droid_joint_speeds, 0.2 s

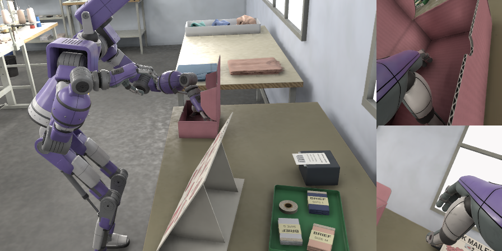R joints 19 43 63 127 97 -72 -7, 388 -381 1152, 62 39 -68, 70 12 71, 52, tips 15 13 125, 21 80 125, 4 80 126, -13 81 122. L joints 59 20 -34 89 47 -70 -23, 545 47 797, 2 -1 -100, -58 81 -2, 96, tips 15 37 106, 21 -130 106, 4 -130 108, -13 -131 104. Torso joints 415. Base. Camera 627 -1618 1579, -8 90 -43, 100 6 -5

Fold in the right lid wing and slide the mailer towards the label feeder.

[0.00, 0.00, 0.00, 0.00, 0.00, 0.00, 0.00, 0.45, 0.000, 0.000, 0.000, 0.000, 0.000, 0.000, 0.000, 0.000, 0.000, 0.000, 0.000, 0.000, 0.00, 0.00, 0.00, 0.00, 0.00, 0.00, 0.00, 0.00, 0.000, 0.000, 0.000, 0.000, 0.000, 0.000, 0.000, 0.000, 0.000, 0.000, 0.000, 0.000, 0.000, 0.000, 0.000, 0.00]
